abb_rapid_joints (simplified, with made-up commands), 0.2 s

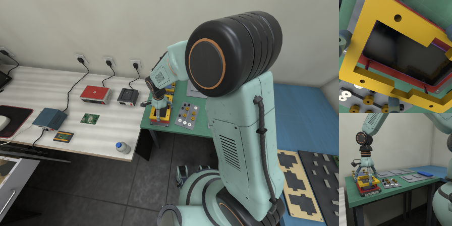R joints -33 30 105 -8 37 48, 398 264 890, 1 0 -100, 99 -16 2, 125, tips 0 -65 150, 66 34 148, -65 34 148. Torso joints 271. Base. Camera 39 210 1503, 49 0 -87, -1 -100 0
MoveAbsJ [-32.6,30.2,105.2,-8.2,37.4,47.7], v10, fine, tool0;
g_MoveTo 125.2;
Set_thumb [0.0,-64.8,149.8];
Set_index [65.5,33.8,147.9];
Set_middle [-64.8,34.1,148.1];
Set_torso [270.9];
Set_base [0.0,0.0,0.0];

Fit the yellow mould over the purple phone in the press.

MoveAbsJ [-32.6,30.5,105.3,-8.4,36.9,47.9], v20, fine, tool0;
g_MoveTo 110.2;
Set_thumb [0.0,-61.3,149.6];
Set_index [45.6,29.7,151.0];
Set_middle [-43.9,30.9,151.1];
